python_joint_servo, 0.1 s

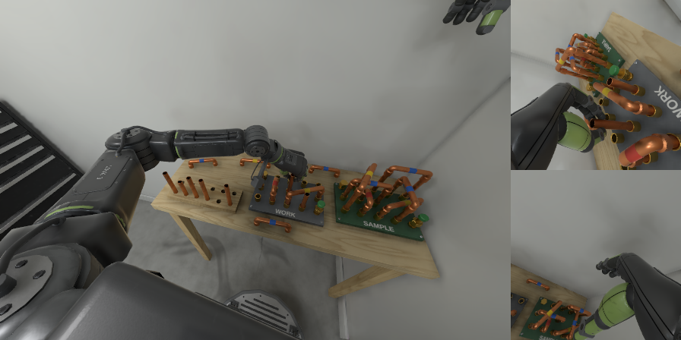R joints 129 26 -82 61 -94 99 -144, 551 -181 522, 0 0 -100, 100 -4 0, 96, tips 15 -12 123, 21 106 124, 4 106 125, -13 107 122, -28 104 102. L joints 77 38 -85 105 72 -44 -23, 503 26 105, 39 -3 -92, -8 99 -6, 8, tips 15 -33 124, 24 -57 126, 6 -54 125, -10 -43 56, -22 -42 51. Torso joints 458. Base. Camera 99 26 560, 64 22 -74, 32 -95 0
right.servo_j([2.246, 0.452, -1.431, 1.056, -1.643, 1.732, -2.514])
right.gripper.move(0.096)
right.move_thumb(0.015, -0.012, 0.123)
right.move_index(0.021, 0.106, 0.124)
right.move_middle(0.004, 0.106, 0.125)
right.move_ring(-0.013, 0.107, 0.122)
right.move_little(-0.028, 0.104, 0.102)
left.servo_j([1.340, 0.657, -1.481, 1.829, 1.262, -0.776, -0.400])
left.gripper.move(0.008)
left.move_thumb(0.015, -0.033, 0.124)
left.move_index(0.024, -0.057, 0.126)
left.move_middle(0.006, -0.054, 0.125)
left.move_ring(-0.010, -0.043, 0.056)
left.move_little(-0.022, -0.042, 0.051)
torso.move(0.458)
base.move(0.000, 0.000, 0.000)

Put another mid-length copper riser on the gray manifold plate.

right.servo_j([2.246, 0.451, -1.431, 1.055, -1.643, 1.732, -2.515])
left.servo_j([1.337, 0.656, -1.492, 1.825, 1.256, -0.765, -0.399])
left.gripper.move(0.000)
left.move_thumb(0.016, -0.044, 0.121)
left.move_index(0.022, -0.048, 0.123)
left.move_middle(0.006, -0.051, 0.123)
left.move_little(-0.021, -0.041, 0.052)
